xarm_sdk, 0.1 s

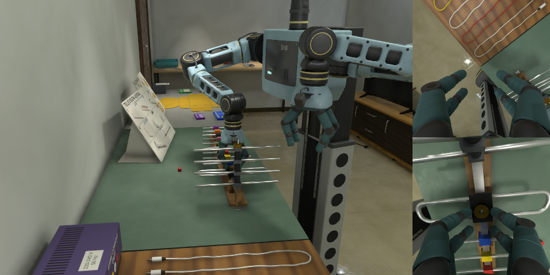R 291 1 90, 0 2 -100, 93 -36 0, 30, tips 19 -23 131, 19 23 131, -19 22 131, -19 -22 131. L 294 409 310, 0 0 -100, 56 -83 0, 50, tips 19 33 131, 19 -33 131, -19 -33 131, -19 33 131. Base. Camera 775 1015 579, -33 -88 -33, -93 36 -1
right.set_servo_cartesian([291.0, 0.8, 89.7, -179.8, -0.9, 68.7])
right.set_gripper_position(227)
right.move_thumb(18.6, -22.9, 131.1)
right.move_index(18.6, 23.1, 131.2)
right.move_middle(-18.6, 22.3, 131.0)
right.move_ring(-18.6, -22.2, 131.0)
left.set_servo_cartesian([293.8, 409.2, 310.5, 179.9, -0.2, 34.2])
left.set_gripper_position(379)
left.move_thumb(18.9, 33.1, 130.6)
left.move_index(18.6, -32.9, 131.4)
left.move_middle(-18.6, -32.9, 131.1)
left.move_ring(-18.6, 32.8, 131.2)
base.move(0.0, 0.0, 0.0)

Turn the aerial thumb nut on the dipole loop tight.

right.set_servo_cartesian([303.0, 0.6, 89.3, -179.9, -1.3, 107.2])
right.set_gripper_position(229)
right.move_thumb(18.6, -23.3, 131.0)
right.move_index(18.6, 23.2, 131.1)
right.move_middle(-18.6, 22.4, 130.5)
right.move_ring(-18.6, -22.1, 130.5)
left.set_servo_cartesian([293.8, 409.1, 310.6, 179.9, -0.2, 34.2])
left.set_gripper_position(378)
left.move_index(18.6, -33.1, 131.4)
left.move_ring(-18.6, 32.9, 131.1)
